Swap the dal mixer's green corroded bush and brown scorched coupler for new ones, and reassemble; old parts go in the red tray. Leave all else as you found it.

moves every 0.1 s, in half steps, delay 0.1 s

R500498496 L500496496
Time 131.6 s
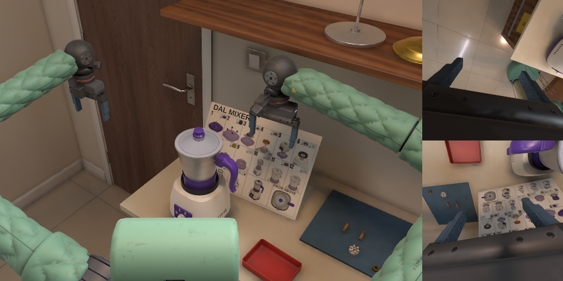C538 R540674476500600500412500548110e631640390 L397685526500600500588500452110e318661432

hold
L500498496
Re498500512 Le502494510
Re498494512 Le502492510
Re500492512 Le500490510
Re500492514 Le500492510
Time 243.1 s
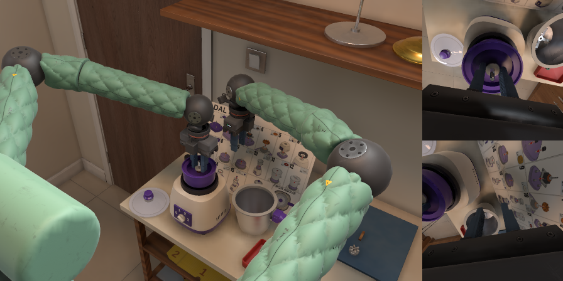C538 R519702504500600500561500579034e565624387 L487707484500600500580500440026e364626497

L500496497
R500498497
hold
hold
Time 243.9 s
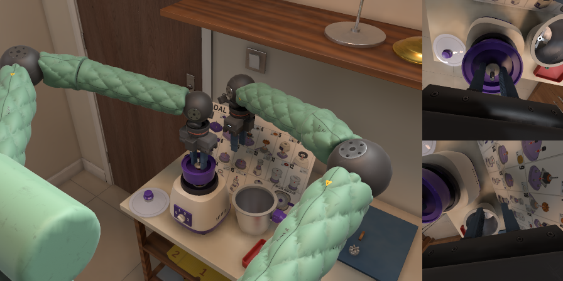C538 R519702504500600500561500579034e565624387 L486703486500600500580500440026e362626496

L454472567e458512496
L443484582e452516495
R495498493500508500500 L441502586e456526497
R489500488500520500500 L443518585e460532499
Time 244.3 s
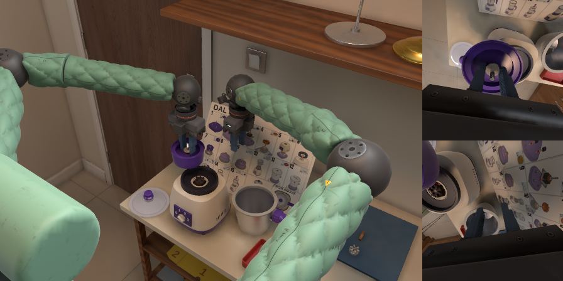C538 R518702504500600500563500578034e565624387 L475701503500600499580500440026e349628494

R479504481500542500500 L446536580e471534501
R468504476500564500512 L452548574e478538503
R463506472500582500500 L456562563e486538505
R463506472500594500500 L461576552e493542507
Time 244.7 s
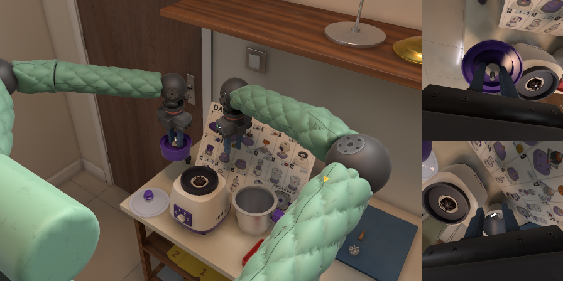C538 R512704500500600500590500544044e564619386 L464712519500600499580500440026e341635494

R463506472500600500500 L471586543e505544511
R466506473501602502500 L479594530e514542512
R467506474501604502500 L487600519e519542513
R471504476500600500500 L493596507e525540514
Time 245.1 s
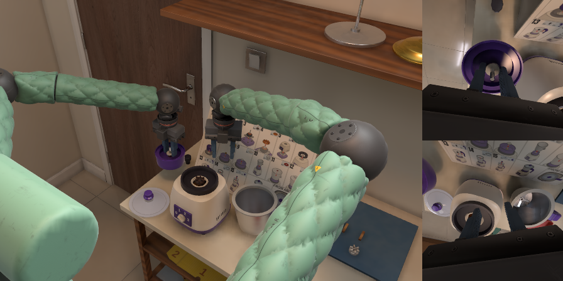C538 R505706495500600500596500472046e559611386 L459732527500600499580500440026e341643495

R468504476500602500500 L497584500e529532514
R468506476500602500500e456470517 L500564497
R467504474500602500500e453468516 L501542494
R467502474500602500500e450466519 L501526494
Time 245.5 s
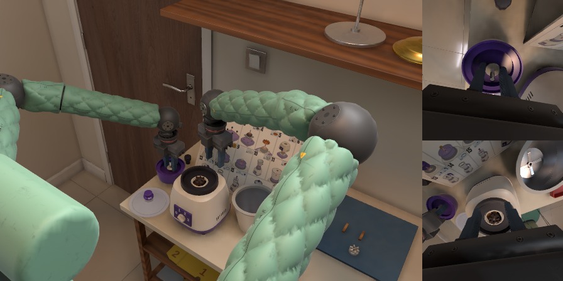C538 R498708491500600500551500414046e551600386 L459748527500600500580500440026e343648497

R463506472500600503500e447468518 L500514497
R463508472501596502500e444470518 L500508497
R464508474500580500500e450478519 L500504497
R472504478500560500500e457486519
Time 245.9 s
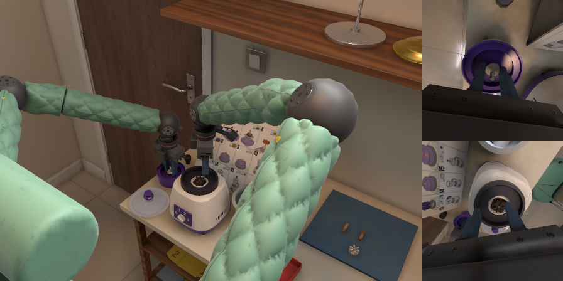C538 R490710485500600500486500401046e540590386 L459751527500600500580500440026e344649497

R481502484500538500500
R490502490500520500500
R494498495498508501500
hold
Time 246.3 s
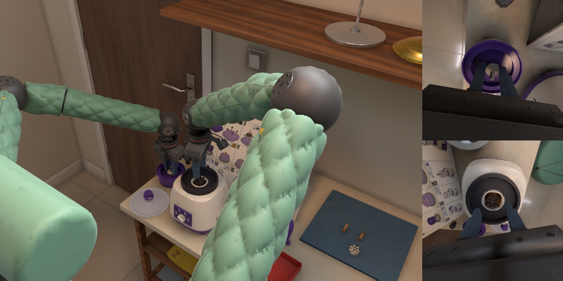C538 R487711484500600500467500405046e535587387 L459751527500600500580500440026e344649497

R499496496500500500500
hold
L499498496502500499516
hold
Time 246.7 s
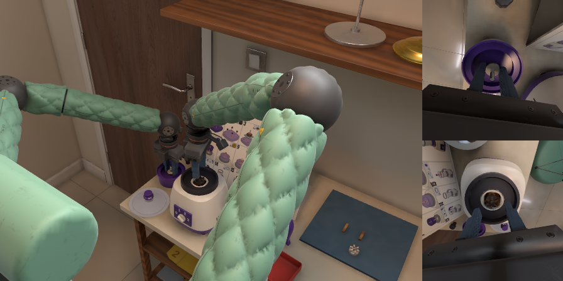C538 R487711483500600500467500406046e535586387 L459751527500600500580500440033e344649497

hold
hold
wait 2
L500490497
L500484497
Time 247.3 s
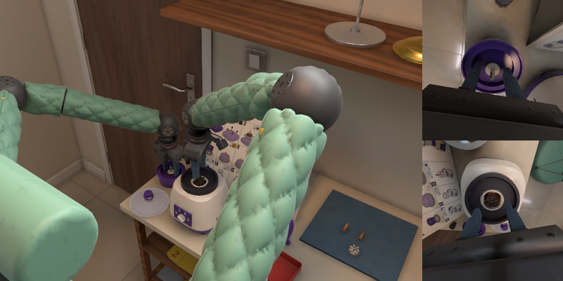C538 R487711483500600500467500405046e535586387 L459751527500600500580500440042e344649497

L500482497
L500486497
hold
hold
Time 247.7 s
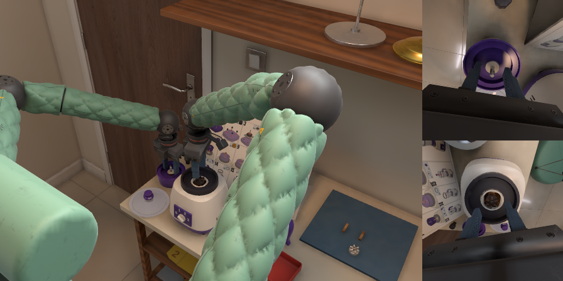C538 R487711483500600500467500405046e535586387 L459749527500600500580500440042e344649497

L499496498500498500472
hold
hold
hold
hold
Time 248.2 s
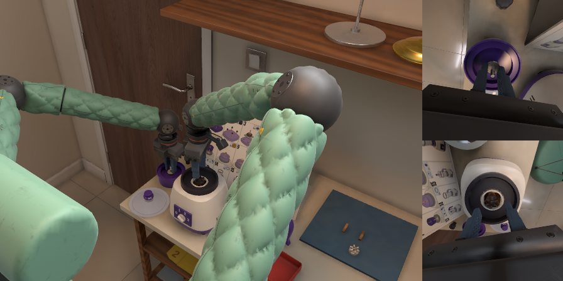C538 R487711483500600500467500405046e535586387 L459748527500600500581500441014e343649497

L500500497
L500506497
L500508497
L500508497
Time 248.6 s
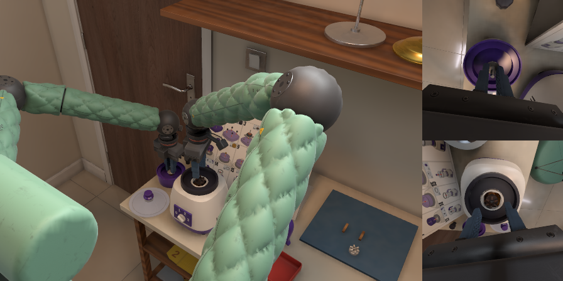C538 R487711483500600500467500405046e535586387 L459750527500600500581500441014e344649497

L500508497
L500510497
hold
hold
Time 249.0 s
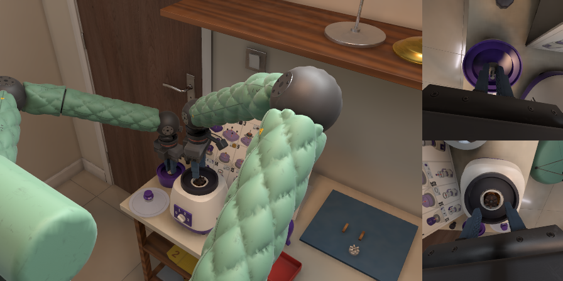C538 R487711483500600500467500405046e535587387 L459750527500600500581500441014e344649497

R502498499 L499500496
L499488496
L499464496
L499442496500500500528e504482499
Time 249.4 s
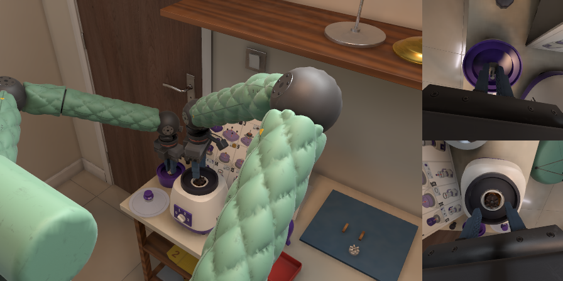C538 R487711484500600500467500405046e535587387 L459748527500600500581500441014e343649497

L499440496
L499454496
L500472497
L502484499
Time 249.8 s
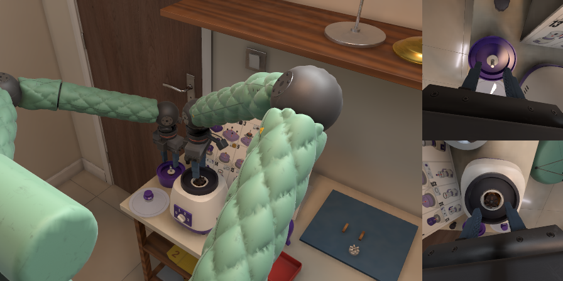C538 R487711483500600500467500405046e535586387 L459739527500600500581500441042e341645496

hold
hold
hold
hold
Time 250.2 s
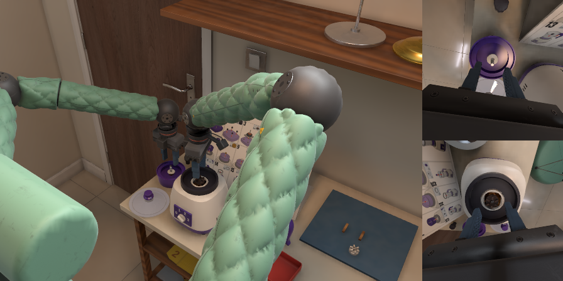C538 R487711484500600500467500405046e535586387 L459738527500600500581500441042e341645496

hold
R500510497
R502522499
R502528499
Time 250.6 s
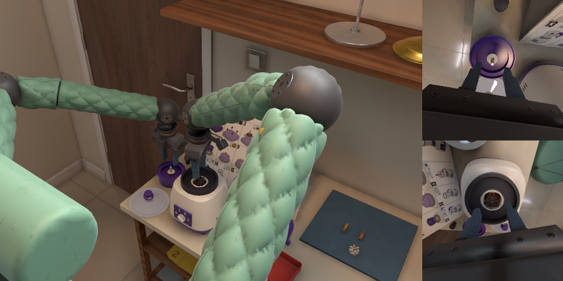C538 R487713484500600500467500405046e535588388 L459738527500600500581500441042e341645496

R503526498
R502524496
R499520496
R499514496
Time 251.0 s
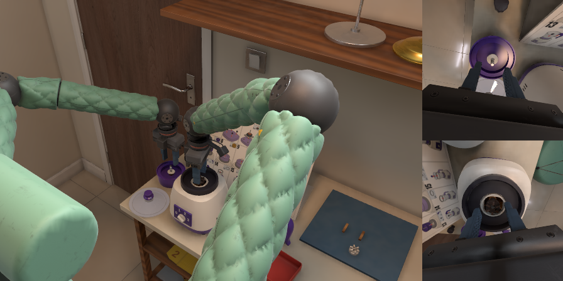C538 R488719484500600500467500405046e535590390 L459738527500600500581500441042e341645496

R499508496
R500502497
hold
R500498497500500500460
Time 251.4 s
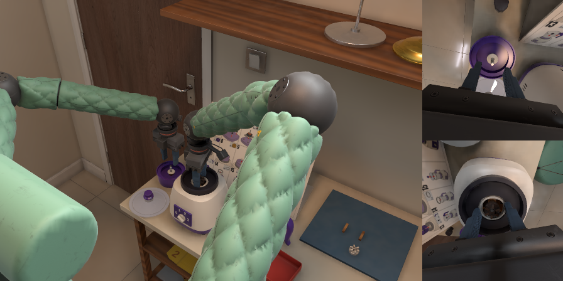C538 R488721484500600500467500405046e535591391 L459738527500600500581500441042e341645496

R500498497500500500460
R500496497500500500460
R500496497501500502460
hold
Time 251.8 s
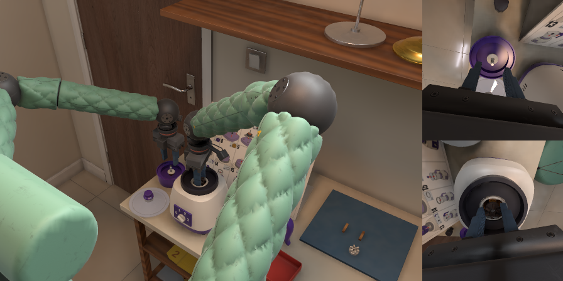C538 R488721484500600500467500405029e535591391 L459738527500600500581500441042e341645496

R499496496502500499500
R499496496502492499500
R498496497500456500500
R500496497500414500500
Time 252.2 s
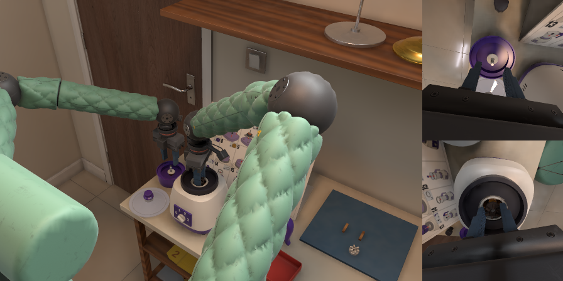C538 R487721484500600500472500404029e537593391 L459738527500600500581500441042e341645496

R500496497501394502500
R500496497501390502500
R499496496502388499500
R499496496502388499500
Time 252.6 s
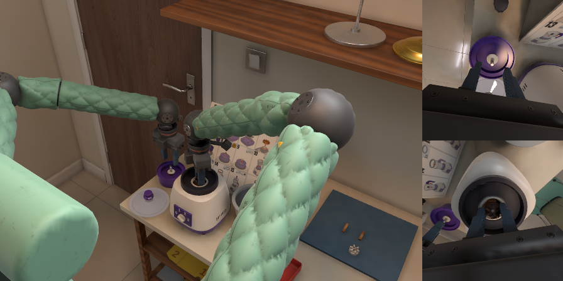C538 R488721484500600500546500411029e548603390 L459738527500600500581500441042e341645496

R499496496501392502500
R499496496501390502500e533562508
R499496496500390500500
R499496496500388500500
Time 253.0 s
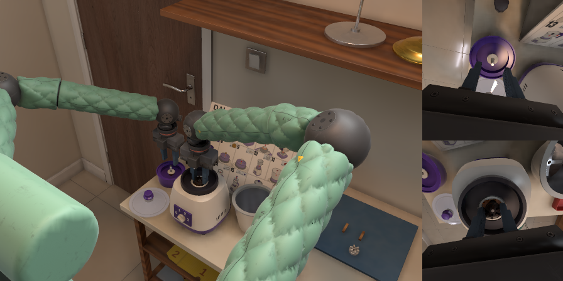C538 R487721484501600500596500472029e555612390 L459738527500600500581500441042e341645496

R499496496498392501500
R501496494498392501500e518556512
R502496496500390500500
R500496497500392500500
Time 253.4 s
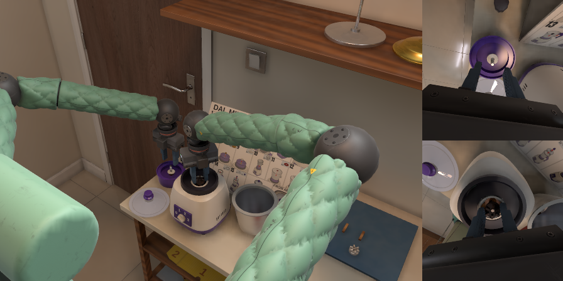C538 R487721484500600500587500549029e561621389 L459738527500600500581500441042e341645496

R502496496500390500500e511546509
R502496496500392500500
R502496496500390500500
R500496497499390498500
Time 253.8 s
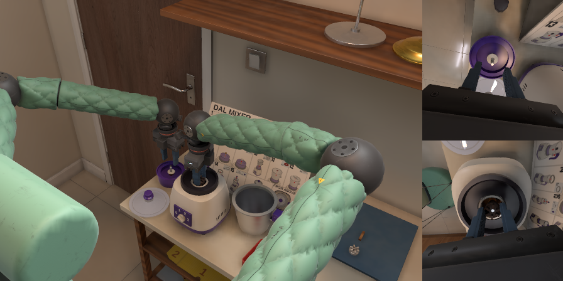C538 R487721484500600500525500597029e565628389 L459738527500600500581500441042e341645496

R500496497499392498500e503538510
R500494497500390500500
R500494497500390500500
R502494496500388500500e500532510
